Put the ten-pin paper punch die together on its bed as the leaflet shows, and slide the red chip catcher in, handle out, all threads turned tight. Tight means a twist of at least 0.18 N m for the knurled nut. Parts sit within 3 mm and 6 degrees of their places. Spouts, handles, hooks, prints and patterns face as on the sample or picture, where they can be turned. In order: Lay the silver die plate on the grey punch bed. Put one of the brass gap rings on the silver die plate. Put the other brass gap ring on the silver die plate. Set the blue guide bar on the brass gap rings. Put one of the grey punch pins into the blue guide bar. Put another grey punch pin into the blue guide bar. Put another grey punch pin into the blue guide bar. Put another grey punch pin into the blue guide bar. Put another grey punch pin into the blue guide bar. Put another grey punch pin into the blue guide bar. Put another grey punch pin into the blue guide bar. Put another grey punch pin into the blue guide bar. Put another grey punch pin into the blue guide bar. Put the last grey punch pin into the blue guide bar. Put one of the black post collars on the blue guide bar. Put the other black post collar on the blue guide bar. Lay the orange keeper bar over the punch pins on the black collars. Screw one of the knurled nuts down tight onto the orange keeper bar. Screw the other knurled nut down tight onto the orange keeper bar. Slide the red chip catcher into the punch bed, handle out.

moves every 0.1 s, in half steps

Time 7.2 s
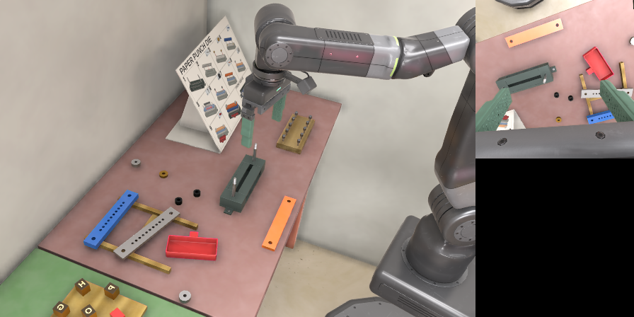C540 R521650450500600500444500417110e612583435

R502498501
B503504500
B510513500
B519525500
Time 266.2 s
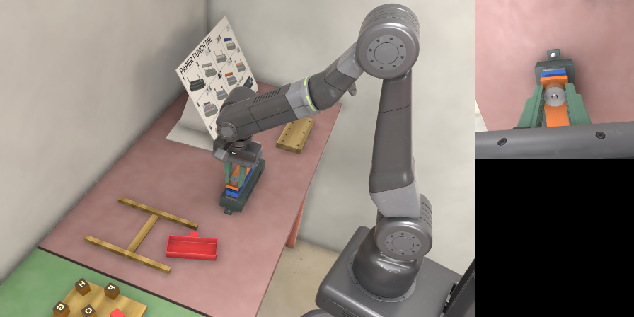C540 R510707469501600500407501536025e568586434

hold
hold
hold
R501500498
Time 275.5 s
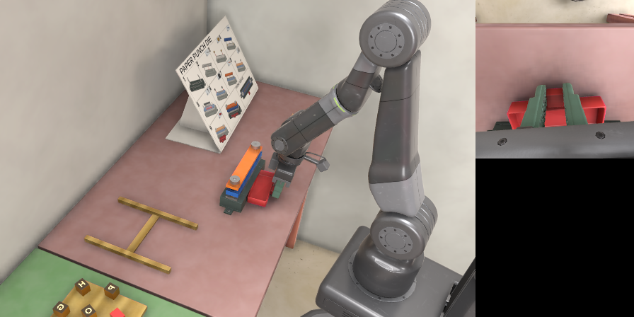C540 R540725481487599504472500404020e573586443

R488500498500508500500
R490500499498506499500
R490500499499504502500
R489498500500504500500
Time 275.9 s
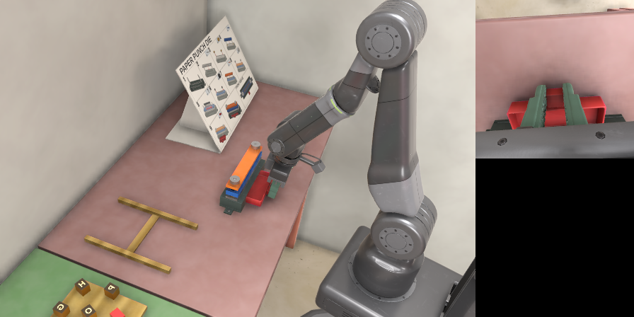C540 R537726481487599504467500405020e571586443

R489498500500504500500
R489500500
R490500503
R490498503
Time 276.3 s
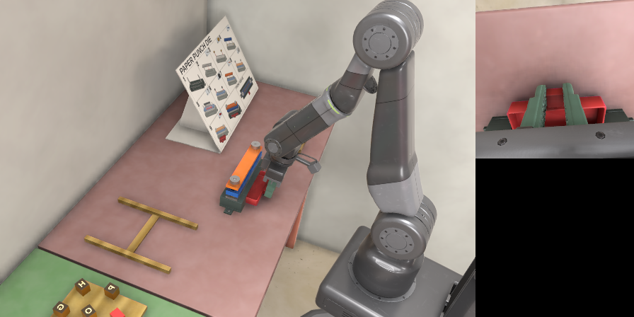C540 R535726481487599505466500406020e570586443

R490498503
R490500503
R490500505
R490500505
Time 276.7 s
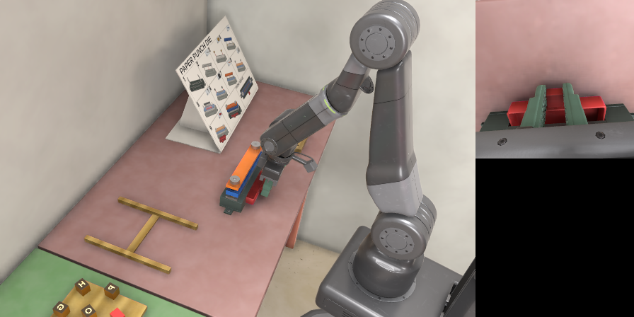C540 R532726482487599505466500406020e569587444

R490498503
R490498503
R490500505
R490500505
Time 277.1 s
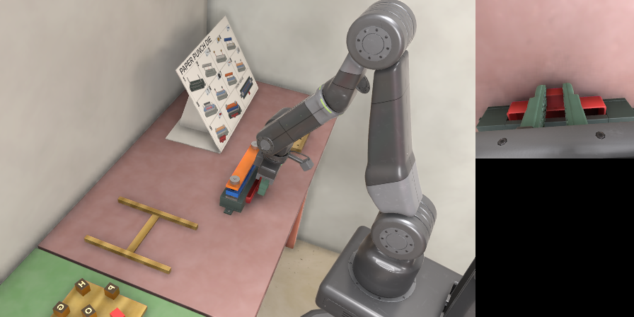C540 R530726483487599505466500406020e567588444

R490498503
R490498503
R490500503
R490500503
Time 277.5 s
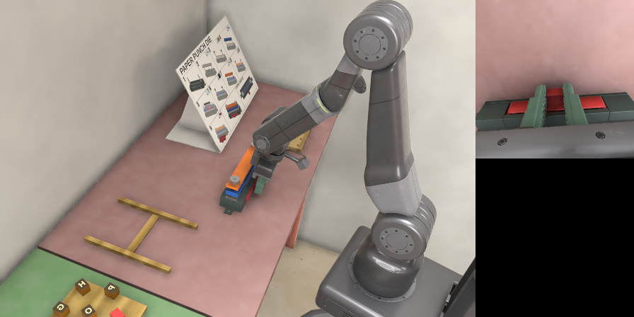C540 R528726484487599505466500406020e566588445

hold
hold
R500500500500500500518
hold
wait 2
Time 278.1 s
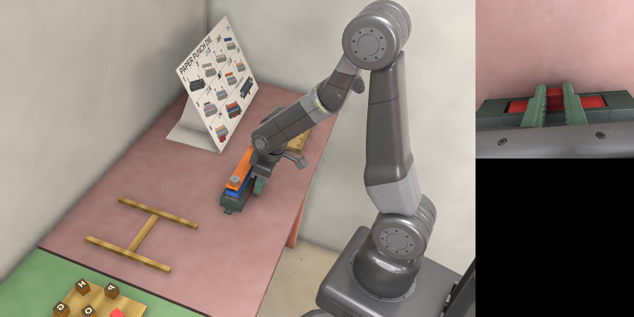C540 R527726484487599505465500406020e566588445

hold
R500500500
hold
R510492495
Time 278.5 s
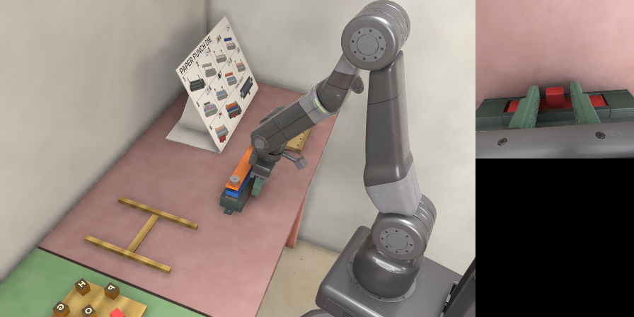C540 R527726484487599505465500406038e566588445

R522480491
R534454487
R542426483502500501540
R542408483500500500540
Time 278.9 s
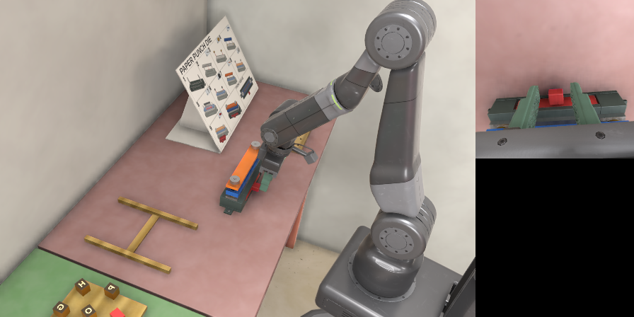C540 R533717481487599505466500406038e578583438

R534402487500500500540
R522418491500500500540
R513442494500500500540
R505470498498500499528
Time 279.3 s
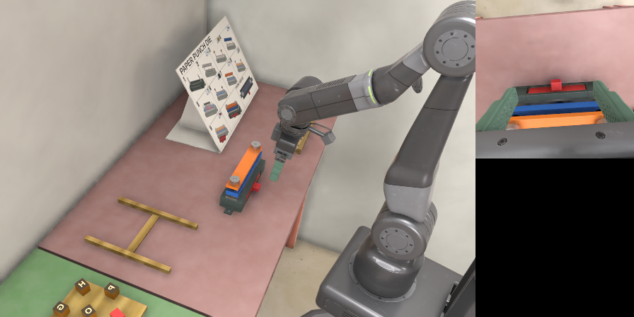C540 R538701479486599505465500406093e596580428

hold
hold
hold
hold
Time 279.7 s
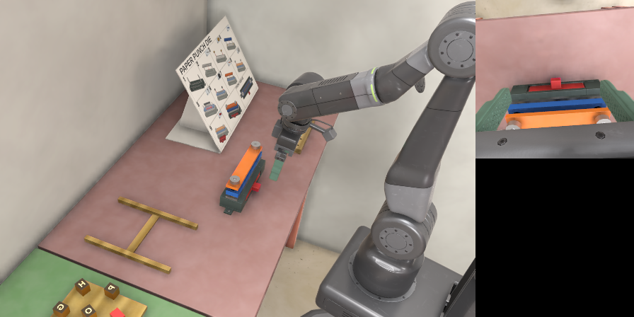C540 R539698479487599504465500406110e597580428

hold
hold
hold
hold
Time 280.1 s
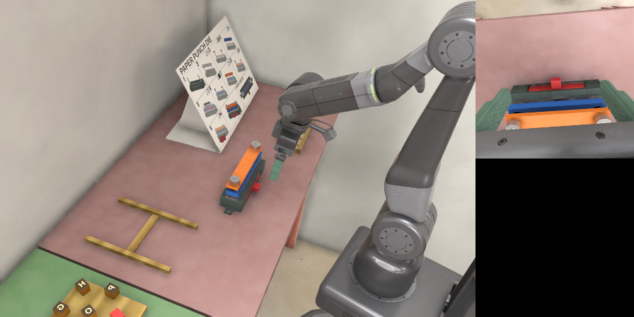C540 R539698479487599504466500406110e596580428

hold
hold
hold
hold
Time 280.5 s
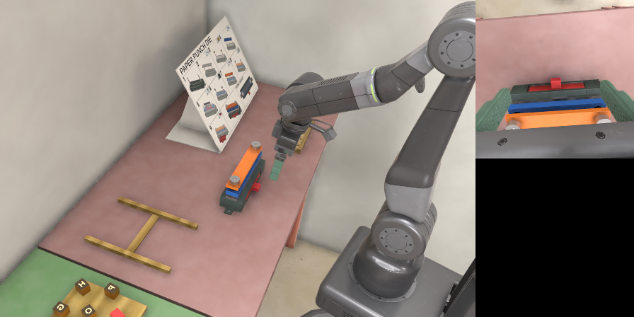C540 R539698479487599504466500406110e596580428

done
